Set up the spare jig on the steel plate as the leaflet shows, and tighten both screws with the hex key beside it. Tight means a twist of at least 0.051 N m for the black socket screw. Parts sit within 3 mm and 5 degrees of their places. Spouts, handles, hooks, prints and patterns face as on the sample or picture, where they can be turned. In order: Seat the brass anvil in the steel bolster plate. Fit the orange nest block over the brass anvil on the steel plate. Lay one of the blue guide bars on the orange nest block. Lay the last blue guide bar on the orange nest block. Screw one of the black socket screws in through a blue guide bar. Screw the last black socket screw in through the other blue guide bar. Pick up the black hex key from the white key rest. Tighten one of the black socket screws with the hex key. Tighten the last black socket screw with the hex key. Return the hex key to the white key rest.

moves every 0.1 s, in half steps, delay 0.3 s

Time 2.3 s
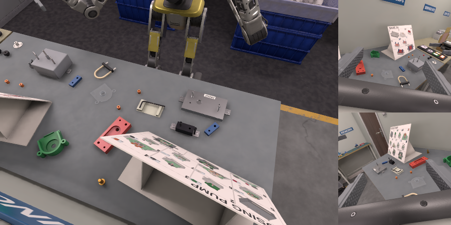C559 R400602426562507422422511439110e391657502 L499581406411507455455503589110e584640428

hold
R498502494501500502500 L496506498
R493504483503502505500 L491516494
R487508468512508516500 L484532487503500493500
R482514454525516531500 L474552481507500485500
R477518447533522543500 L464574474513498474500
R472520446536524551500e451412486 L456592470519496462500
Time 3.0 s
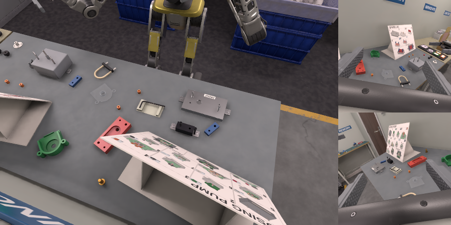C559 R398603421558518420418508443110e389654501 L497586404411511455455504589110e583642429

R465518447535528553500e463412472 L454602466522494452500
R462516446534530554500e477418457 L451606466525492445500
R462516446532532556500e492430444 L452606468524492441500
R460514447529532555500e506440432 L454606469521492441500
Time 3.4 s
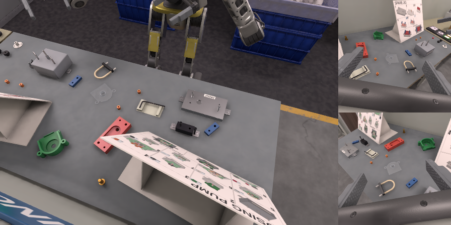C559 R392607411534551421410492457110e379636498 L488604398419538456454504589110e579639425

R464510449527530555500 L456604470520490442500
R468506452524528551500 L460600472520488442500
R475504459518522539500 L465586476517490451500
R484502467508512521500 L469572478512494465500
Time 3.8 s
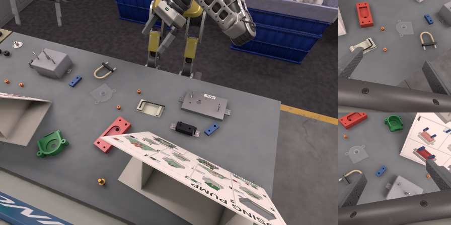C559 R383610398485574434413459474110e379622485 L477630390452579462451511586110e563631418

R492502481501504509500 L476554483505496479500
R497500492500502503500 L483534490501498492500
R502500499 L491516494
hold
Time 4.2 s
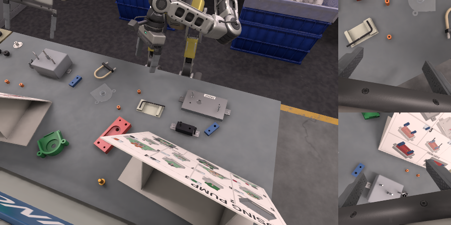C559 R380610392469574441418448478110e383618477 L471644386474591467450517585110e549627416

L500500500
hold
L500500500
B504500505
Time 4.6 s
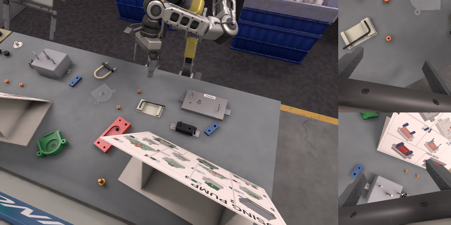C559 R380610392468574441418448479110e383618477 L470645385474591467450516585110e548627416

B514500517
B528501533
R503502493 L502502496 B541502548
B551503559
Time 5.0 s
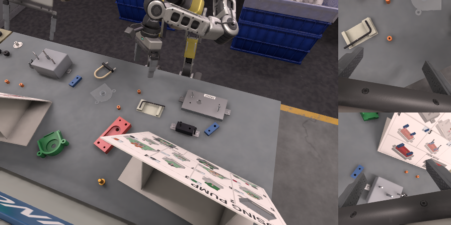C559 R383610385471574439418448476110e383618472 L474645381475590466447517583110e550628415

R502500496 L503502498 B557503566
B559503569
R502500499 B557503568
B552503561
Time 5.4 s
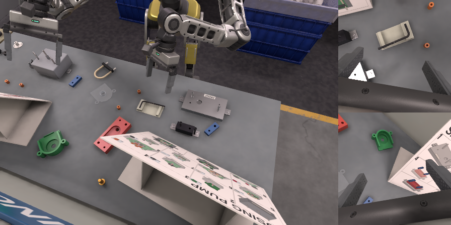C559 R402610349480574436423448463110e388618432 L492645359480591462435516574110e562628404

R500498503500498500500 B543503551
B532502538
R498498504500500500500 B518501523
R497498502 L497498502
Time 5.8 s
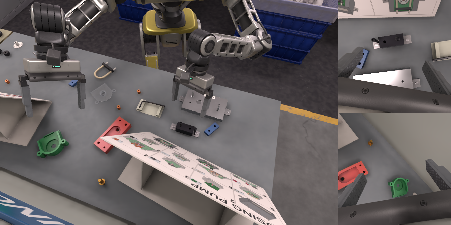C559 R431611310493574434431448449110e402618389 L517646336487591460422516561110e578628394

R495498503
hold
L499500498
hold
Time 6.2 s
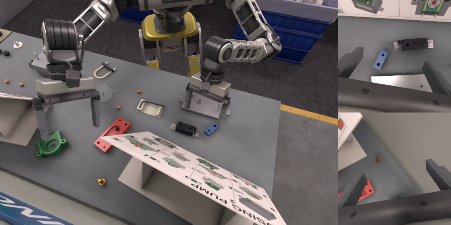C559 R437610303495575433434448446110e406617381 L523645333489591459420516557110e582628393

hold
hold
R499512496500500500460 L513500498
R500526490502502496460 L530500498500498500500
R502548482507510490460 L559500497501492502500
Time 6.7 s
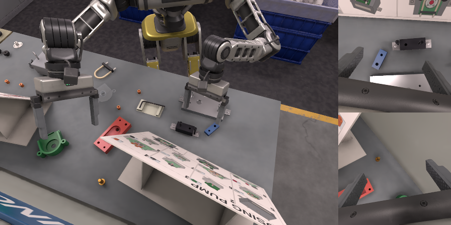C559 R437610303496574433434448446110e406618381 L522645333489591459420516557110e581628393

R505568477513516481462 L584500494503484500500
R508590470521524471500 L609502491503476500500
R507606465525532463500 L622502489502472499500
R507612465527536461500 L630502489502470499500
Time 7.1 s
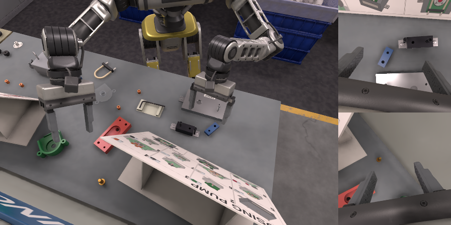C559 R438620300497578438426456448039e407621381 L534645332491591459416516552110e589628396

R507608465525538463500 L630500489502470499500
R507596468521530471500 L630500489499470498500
R507578473513522481500 L627500488498470497500e538498532
R505552479506512491500 L613500490498474497500
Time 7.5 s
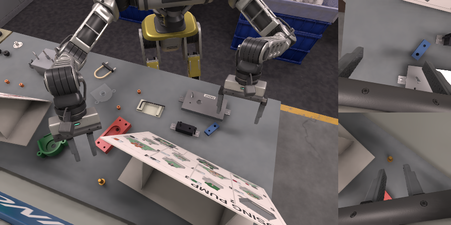C559 R439644292507588454407489465032e414627378 L562645330500591459407515533110e601627404

R502532486 L596500493499480498500
R501514494500500500500 L568498496499488498500
R502504499 L541498495
L518500497
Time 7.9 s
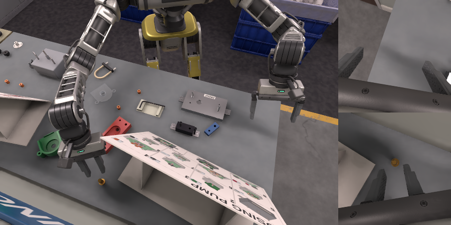C559 R440656288511591459403500474032e419629377 L584646328509591459403517516110e609626410

hold
L500500500
hold
R499500498
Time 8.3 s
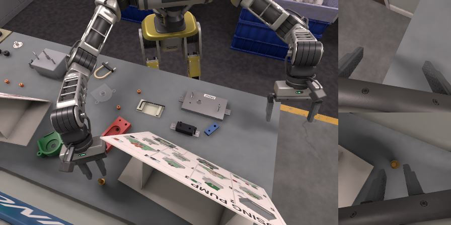C559 R440657287511591459403500474032e420629377 L592645328511591459402517513110e610625412

R499508496
R503516493
R505524489
R504530485
R504528485
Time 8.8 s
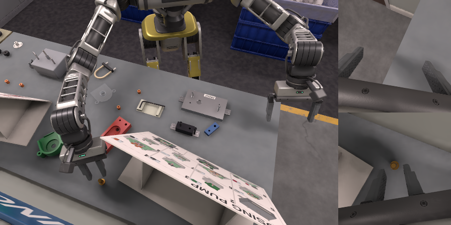C559 R441659286511591459403500474032e420629376 L592645328511591459402518513110e610625412

R503520490
hold
R502502499
R502500499500500500468
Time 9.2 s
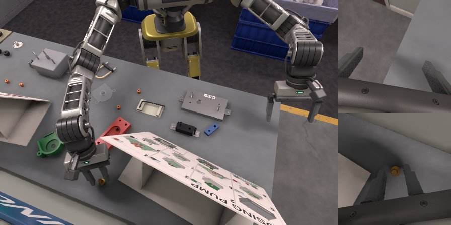C559 R441664284511591459403500474032e423629375 L592645328511591459402518513110e610625412

hold
R500500500
hold
hold
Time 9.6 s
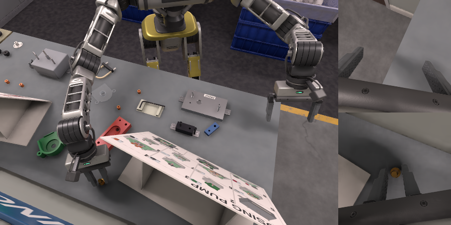C559 R442664283511591459403500474010e424629375 L592645328511591459402518513110e610625412

hold
R498488501
R501476504499498498500e499500498
R506460523499494496500
R513456550501488494500
R520458579501482492500
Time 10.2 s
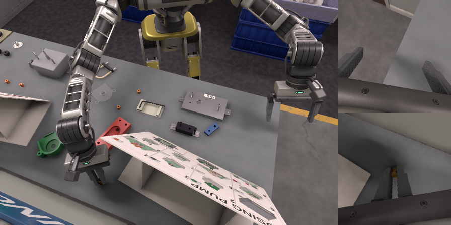C559 R442662284511590459404500474010e423629375 L592645328511591459402518513110e610625411

R530468604502478489500
R537476614501478492500
R544478614500478493500e456534546
R554480611501480494500e472530537
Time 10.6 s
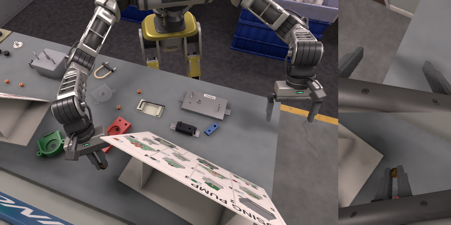C559 R446653299521589461408506462010e413635383 L592645328511591459402517513110e610625411

R561480606502480496500
R570476598500480497500
R578472589499482498500e492488499
R591472580500482500500e497470482
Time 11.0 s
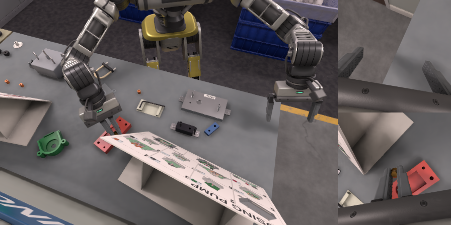C559 R459648326531588464415509447010e405641391 L592645328511591459402517513110e610625411

R598474572501482502500e514464468
R604478563500482503500e536470457
R608482555500482503500e547466452
R611494549499484506500e567472450
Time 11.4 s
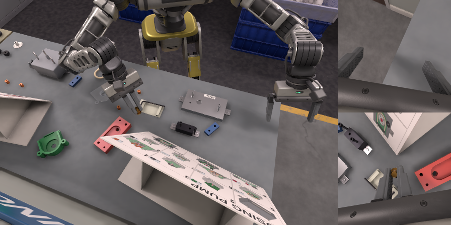C559 R475643341534588467422507438010e406637388 L592645328511591459402518513110e610625411

R612504540497484507500e574470452
R612518533499484508500e581480459
R609528526500486507500
R597532519501490504500
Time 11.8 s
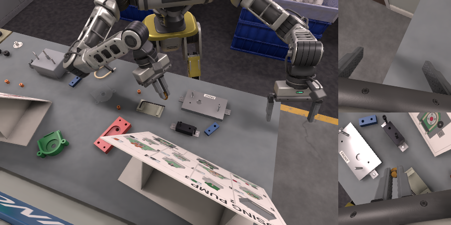C559 R502642352534589471431502428010e420630377 L592645328511591459402518513110e610625411

R579530515500494503500
R555522508
R532514504
R514506502
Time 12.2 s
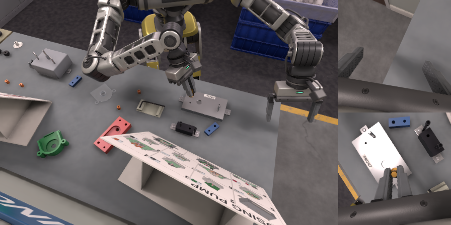C559 R520648356532591473435500424010e438630372 L592645328511591459402518513110e610625411

hold
R500500500
R500500500
R500502500
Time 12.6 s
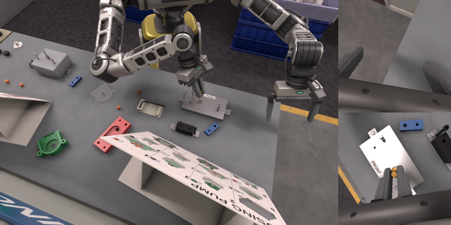C559 R524649357532591473436500423010e441630372 L592645328511591459402518513110e610625411

R500508500
R503520500500498500500
R503534500
R503544500
R501538502
R500528500
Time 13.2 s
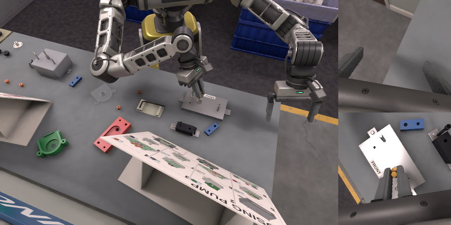C559 R525654357533591473436500423010e441633373 L592645328511591459402517513110e610625412

R500520500
R500516500
hold
hold
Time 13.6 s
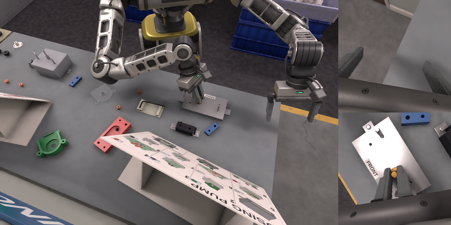C559 R525660357533591473436500423010e440636374 L592645328511591459402518513110e610625412

R500500500500500500514
hold
hold
hold
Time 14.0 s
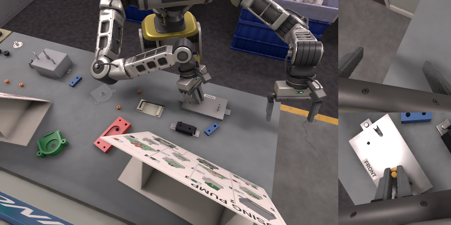C559 R525661357533591473436500423010e439636375 L592645328511591459402518513110e610625412

hold
R497490502
R492478506
R484460512
R473450514500502500540
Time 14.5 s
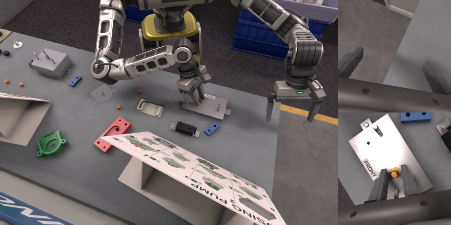C559 R525661357533591473436500423024e439636374 L592645328511591459402518513110e610625412

R448456503501510502540
R419470489504518502540
R400492473504536502518
R391510460505552504500e420482518
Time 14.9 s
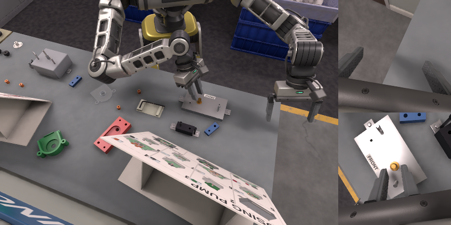C559 R518651359532591472434500425058e435632373 L592645328511591459402517513110e610625412

R388518452507560503500e423484523
R388516450505564504500e434492525
R388512450502568503500e446486524
R389506451501570502500e443470523
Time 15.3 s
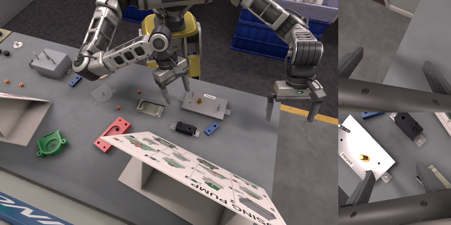C559 R495652351520592467412501452076e418629377 L592645328511591459402517513110e610625411

R392500452500572503500
R396494451498572504500e466474514
R403490454497570502500e475472510
R411492458494568502500e479468508
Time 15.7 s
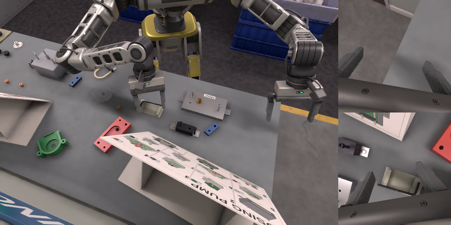C559 R474654342502593463400501496076e407625382 L592645328511591459402517513110e610625411

R426508462492558503500e485476506
R444520466492542503500
R467526477497522502500
R485524489
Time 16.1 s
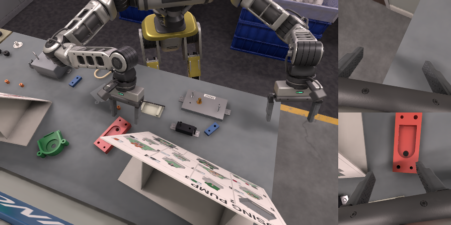C559 R453652332482592465411500546076e402619384 L592645328511591459402518513110e610625411

R497514495
R499504498
R500500500500500500500
hold
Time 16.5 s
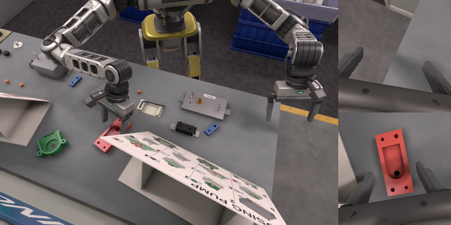C559 R447657327475591466419500558076e401620385 L592645328511591459402518513110e610625411

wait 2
R498508497
R495518493
R493528490
R491534487
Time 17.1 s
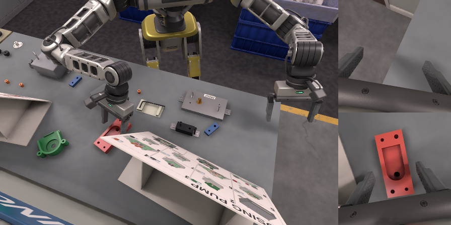C559 R447658327475591466419500558076e401621385 L592645328511591459402518513110e610625411

R492530489
R494522492
hold
R499504498
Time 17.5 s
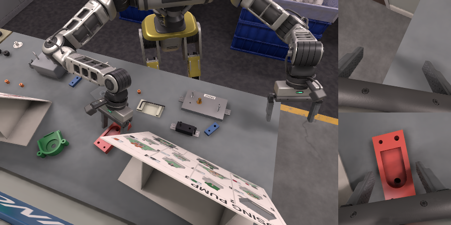C559 R445664325475591466419500558076e401623386 L592645328511591459402518513110e610625411

R500500500
R500500500500500500460
R500498500500500500460
R500498500500500500460
R500500500500500500490
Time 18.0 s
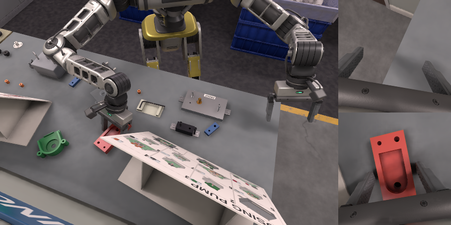C559 R445666324475591466419500558076e401623386 L592645328511591459402518513110e610625411

R500500500500500500490
R500498500500500500490
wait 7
R501498502
hold
hold
hold
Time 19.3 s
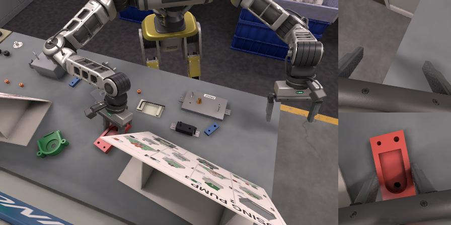C559 R445666324475591466419500558055e401623386 L592645328511591459402518513110e610625411

R500488500
R502474503
R513458518500492500500
R527452537503480500500
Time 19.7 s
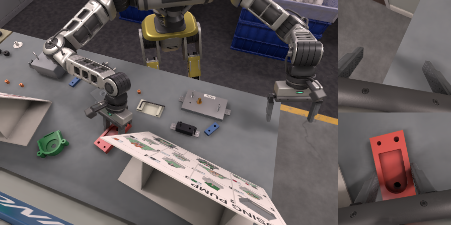C559 R445665324475591466419500558055e401623386 L592645328511591459402518513110e610625411

R543458553507460503500
R554470565510442503500
R559478569510434503500
R560482568510432503500
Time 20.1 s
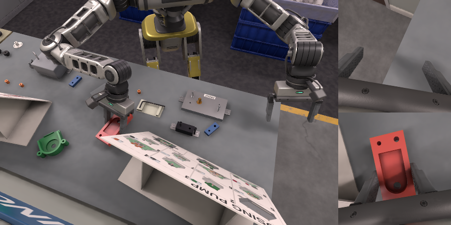C559 R452655333482592464408497539055e400620386 L592645328511591459402517513110e610625411

R562482559508432501500
R562480552507432500500
R563478544506430498500
R562476535505430497500e510488490
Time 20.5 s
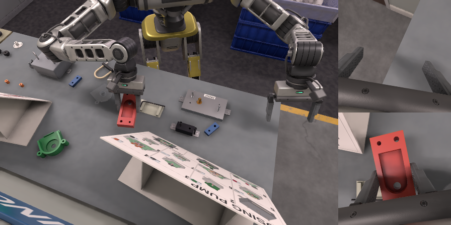C559 R463652346497593464400495495055e399618387 L592645328511591459402517513110e610625411

R565474525502432496500e512488486
R564476518501432494500
R568482513500432493500
R569486510496434491500
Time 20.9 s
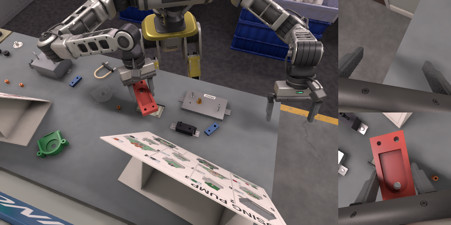C559 R479646354518594472420497441055e401616384 L592645328511591459402518513110e610625411

R569490507495440489500
R564494504496450488500
R550498501497468492500
R533500501498484497500
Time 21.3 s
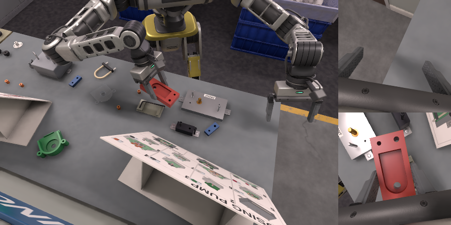C559 R492643356533592481451500413055e407618380 L592645328511591459402518513110e610625411

R516500501499494498500
hold
hold
hold
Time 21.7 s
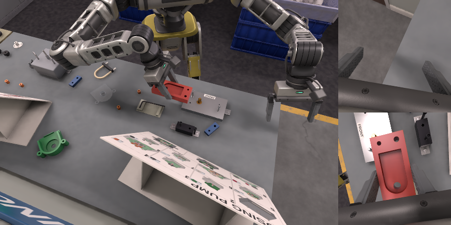C559 R500643356539591486466500406055e412619378 L592645328511591459402518513110e610625411

hold
hold
R500500500
hold
R500500500
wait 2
R510502500
R524504500
R547508501498500501500
